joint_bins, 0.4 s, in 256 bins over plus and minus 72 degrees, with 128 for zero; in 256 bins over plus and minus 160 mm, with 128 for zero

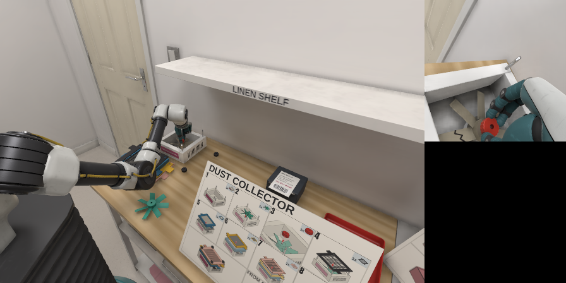R joints 43 20 74 21 -77 -8, 633 -376 62, -1 -1 -100, 100 5 -1, 16, tips 17 33 123, 24 65 125, 5 64 123, -10 42 56, -22 41 51. Torso joints 291. Base. Camera -265 -561 647, 83 3 -55, 3 -100 -1

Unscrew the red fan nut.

149 134 94 162 115 58 4 127 129 129 128 128 128 128 128 128 128 128 128 128 128 128 128 128 128 128
